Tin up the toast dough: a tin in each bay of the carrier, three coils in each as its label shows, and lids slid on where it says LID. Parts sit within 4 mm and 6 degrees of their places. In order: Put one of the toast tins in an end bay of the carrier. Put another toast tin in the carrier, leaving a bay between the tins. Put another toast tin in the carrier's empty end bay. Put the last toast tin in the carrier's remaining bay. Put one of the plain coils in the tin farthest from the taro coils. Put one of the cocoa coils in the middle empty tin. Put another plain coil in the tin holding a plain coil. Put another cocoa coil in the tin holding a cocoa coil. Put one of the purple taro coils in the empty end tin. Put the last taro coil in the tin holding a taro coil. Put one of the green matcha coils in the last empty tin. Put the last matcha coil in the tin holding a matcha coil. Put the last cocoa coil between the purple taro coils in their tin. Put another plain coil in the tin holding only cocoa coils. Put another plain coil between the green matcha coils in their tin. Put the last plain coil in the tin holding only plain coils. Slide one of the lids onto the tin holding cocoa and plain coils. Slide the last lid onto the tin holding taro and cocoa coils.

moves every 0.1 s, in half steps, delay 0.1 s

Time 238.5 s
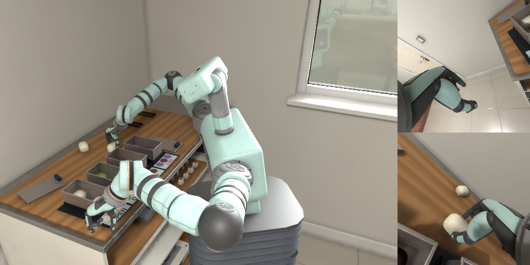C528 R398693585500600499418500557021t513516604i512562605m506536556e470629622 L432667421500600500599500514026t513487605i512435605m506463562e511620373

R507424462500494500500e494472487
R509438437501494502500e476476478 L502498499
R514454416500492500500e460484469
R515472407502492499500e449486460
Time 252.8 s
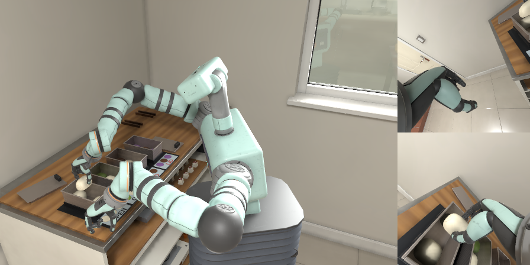C528 R394680495499600500409500541021t513516605i513562605m506537556e436618556 L432667420500600500599500514026t513487605i512435605m506463562e511620373

hold
R501498502
R501510504
R501526507499502498500
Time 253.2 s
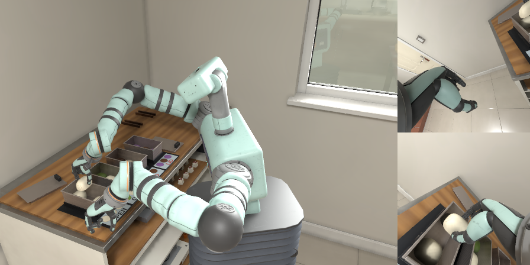C528 R394680495500600500409500541021t513516605i513562605m506537556e436618555 L432667420500600500599500514026t513487605i512435605m506463562e511620373

R501542507
R501552504500500500500
R503550503
R504540502
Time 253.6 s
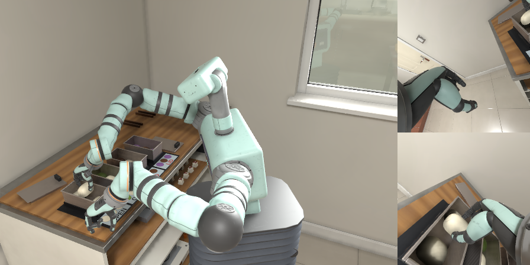C528 R393689496500600500409500542021t513516605i513562605m506537556e434623555 L432667420500600500599500514026t513487605i512435605m506463562e511620373

R504528502
R503520503
hold
hold
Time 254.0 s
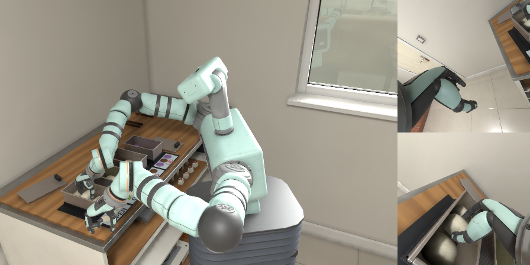C528 R394697496500600500409500542021t513516605i513562605m506537556e433627554 L432667420500600500599500514026t513487605i512435605m506463562e511620373

R501496502
hold
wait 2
R501496504
R502496506
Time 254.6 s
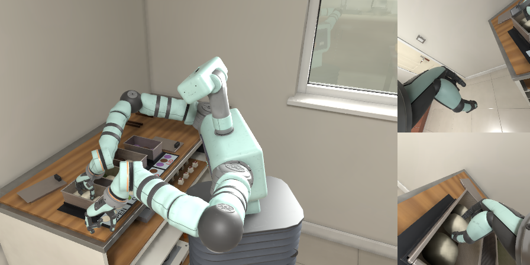C528 R394698495500600500409500542021t513516605i513562605m506537556e433627554 L432667420500600500599500514026t513487605i512435605m506463562e511620373

hold
hold
hold
Rt500502500i500497500
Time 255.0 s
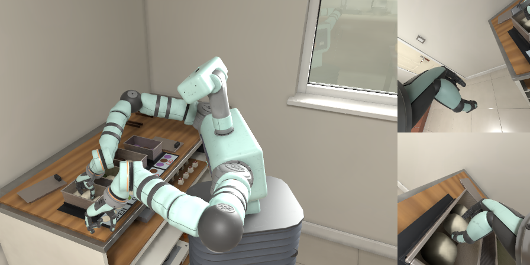C528 R394698496500600500409500542021t513516605i513562605m506537556e433627554 L432667420500600500599500514026t513487605i512435605m506463562e511620373

Rt500501500i500499500
Rt500499500i500501500
Rt500498500i500502500
hold
Rm500500501
Rm500499504
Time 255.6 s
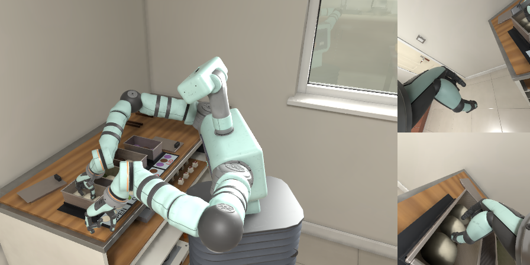C528 R394697496500600500409500542024t512514605i513564605m506537556e433627554 L432667420500600500599500514026t513487605i512435605m506463562e511620373

hold
Rm500500504
Rm500500503
hold
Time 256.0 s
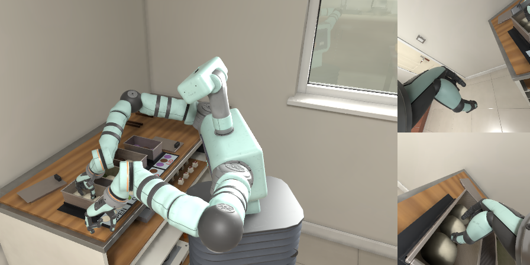C528 R394697496500600500409500542024t512514605i512564605m506536560e433627554 L432667420500600500599500514026t513487605i512435605m506463562e511620373

R503490503t500503500i500497500
R503476503t501508499i501493499m500500499
R501460502t500503500i500498500m500500501
R501444502t500499500i500502500
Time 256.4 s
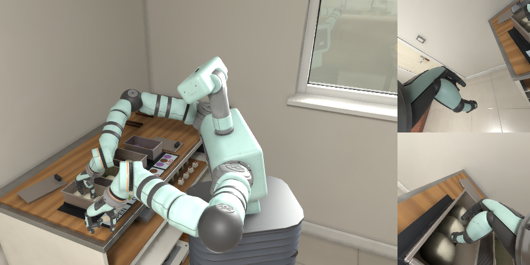C528 R394695496500600500409500542020t513516605i513561605m506536562e433626555 L432667420500600500599500514026t513487605i512435605m506463562e511620373

R503440503t500497500
R503444503i500502500
R501460502
R501482502
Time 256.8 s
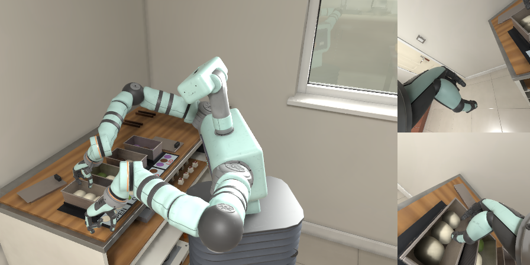C528 R394684496500600500409500542021t513516604i513563605m506536563e436619556 L432667420500600500599500514026t513487605i512435605m506463562e511620373

hold
hold
Ri500501500
Rt500494501i501507501m499501509
Rt500486501i502514501m498511528
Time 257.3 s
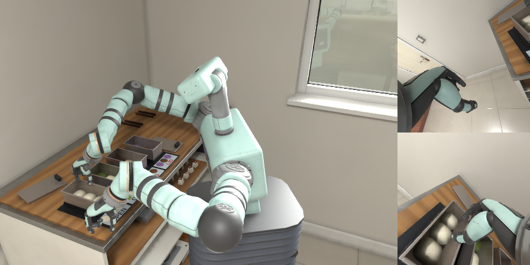C528 R394682496500600500409500542022t513516604i513563605m506536563e436618556 L432667420500600500599500514026t513487605i512435605m506463562e511620373

Rt500479500i504522500m498537540
Rt500482499i504519498m499549532
Rt500488498i503512498m500543515
Rt500493498m500520503
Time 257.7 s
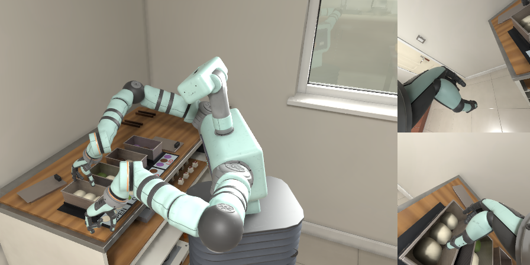C528 R394682496500600500409500542066t513496605i516584605m503566603e436618556 L432667420500600500599500514026t513487605i512435605m506463562e511620373

Rm500509499
hold
R498496507500496500500t500509501i500495501m500496499
R489496515501490502500t500515501i500489501m500489500
